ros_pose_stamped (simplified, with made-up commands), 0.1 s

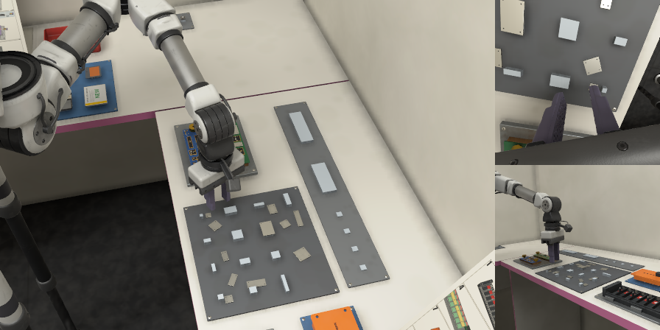R 580 -71 52, 0 1 -100, -94 -35 0, 30. Base. Camera 389 -861 1018, 21 65 -73, 95 -31 0
pose: {position: {x: 0.5800, y: -0.0708, z: 0.0524}, orientation: {x: -0.821, y: 0.571, z: 0.003, w: 0.001}}
gripper: {position: 0.0300}
base: {forward: 0.0000, left: 0.0000, turn_left: 0.000}

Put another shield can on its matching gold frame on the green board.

pose: {position: {x: 0.5652, y: -0.0963, z: 0.0384}, orientation: {x: -0.838, y: 0.546, z: 0.002, w: -0.003}}
